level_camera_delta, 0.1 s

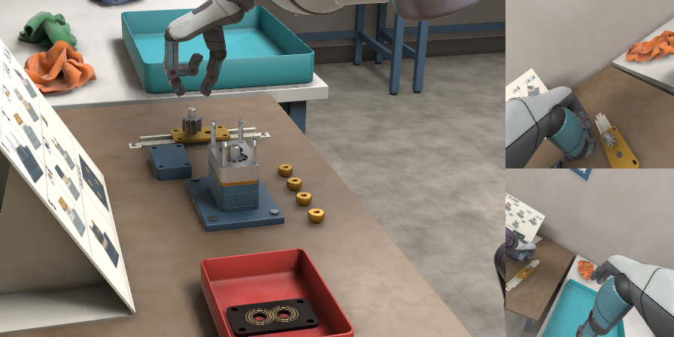R 57 141 1795, 0 100 0, -99 0 -13, 119, tips 21 -14 152, 30 130 154, 6 130 155. L -102 470 1430, -3 100 0, 98 3 19, 12, tips 21 -35 153, 23 -81 155, 9 -54 92. Camera 585, 0 40 92, 100 -1 0

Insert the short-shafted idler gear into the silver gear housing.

R500500499500500500500 L495504514500501500501t500500500i500500500m500500499
